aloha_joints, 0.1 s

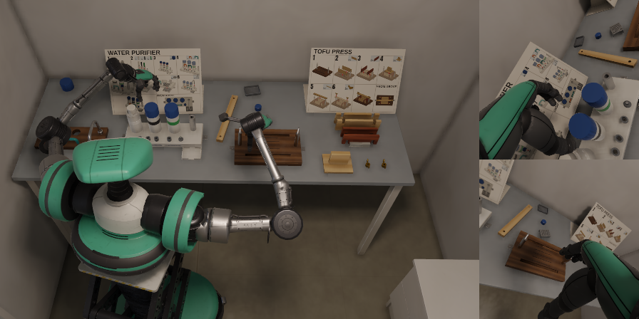R joints 96 81 -56 120 -98 88 -144, 462 -317 306, 0 0 -100, 100 1 0, 96, tips 15 -12 123, 21 106 124, 4 106 125, -13 107 122, -28 104 102. L joints 85 41 -51 91 67 -85 18, 606 164 252, -1 0 -100, -92 39 1, 68, tips 15 -5 125, 24 -89 125, 6 -88 125, -10 -40 66, -21 -39 59. Torso joints 216. Base. Camera -527 -527 1533, 57 15 -80, 27 -96 1
[1.484, 0.721, -0.891, 1.595, 1.168, -1.478, 0.312, 0.71, 0.015, -0.005, 0.125, 0.024, -0.089, 0.125, 0.006, -0.088, 0.125, -0.010, -0.040, 0.066, -0.021, -0.039, 0.059, 1.674, 1.415, -0.970, 2.089, -1.702, 1.537, -2.505, 1.00, 0.015, -0.012, 0.123, 0.021, 0.106, 0.124, 0.004, 0.106, 0.125, -0.013, 0.107, 0.122, -0.028, 0.104, 0.102, 0.216, 0.000, 0.000, 0.000]

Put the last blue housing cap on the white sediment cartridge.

[1.483, 0.721, -0.891, 1.593, 1.168, -1.476, 0.311, 0.71, 0.015, -0.005, 0.125, 0.024, -0.089, 0.125, 0.006, -0.088, 0.125, -0.010, -0.040, 0.065, -0.021, -0.039, 0.059, 1.674, 1.413, -0.970, 2.088, -1.703, 1.538, -2.504, 1.00, 0.015, -0.012, 0.123, 0.021, 0.106, 0.124, 0.004, 0.106, 0.125, -0.013, 0.107, 0.122, -0.028, 0.104, 0.102, 0.216, 0.000, 0.000, -0.001]
